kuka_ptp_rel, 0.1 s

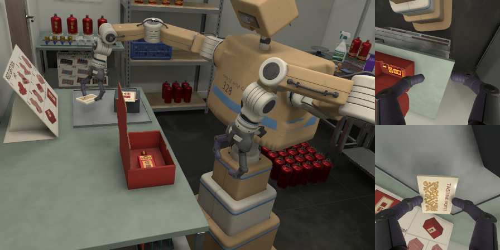R joints 106 60 -117 56 -63 21 -27, 483 -570 70, 31 10 -94, -45 89 -6, 56, tips 0 -37 138, 0 36 137. L joints 126 50 -104 131 -71 18 84, 339 233 167, 13 -21 -97, 3 98 -21, 48, tips 0 33 130, 0 -32 131. Torso joints 457. Base. Camera 860 771 685, -51 -72 -47, -84 53 10

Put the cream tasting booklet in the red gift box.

R: PTP_REL {A1 3.60, A2 3.28, A3 1.72, A4 4.61, A5 -1.47, A6 -2.56, A7 -0.77}
R: GRIP(40.9)
L: PTP_REL {A1 -0.05, A2 -0.02, A3 -0.04, A4 -0.15, A5 0.00, A6 0.00, A7 -0.13}
L: GRIP(47.9)
